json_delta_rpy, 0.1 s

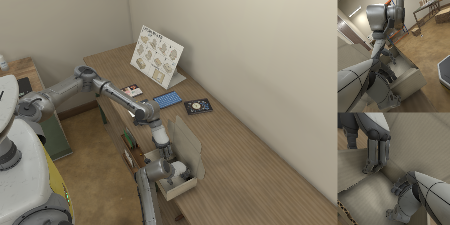R 560 -26 18, 0 0 -100, 99 14 0, 46, tips 13 20 134, 25 82 135, 7 82 135, -11 82 131. L 560 115 48, 0 -9 -100, 6 99 -9, 44, tips 14 -23 134, 25 -82 135, 7 -84 135, -11 -80 132. Base. Camera 215 -528 1056, 37 61 -70, 85 -53 -1

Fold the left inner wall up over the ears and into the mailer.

{"right": {"middle": {"middle_x": -1.2, "middle_y": -0.3, "middle_z": 0.8}}, "left": {"position": {"x": -0.2, "y": 1.0, "z": -2.7}, "rotation": {"roll": 1.2, "pitch": 0.1, "yaw": -0.2}, "grip": 0.35, "thumb": {"thumb_x": 0.6, "thumb_y": -2.5, "thumb_z": -0.8}, "index": {"index_x": 0.2, "index_y": 1.6, "index_z": 0.0}, "middle": {"middle_x": 0.0, "middle_y": 2.4, "middle_z": 0.0}, "ring": {"ring_x": 0.0, "ring_y": 1.3, "ring_z": 0.0}}}
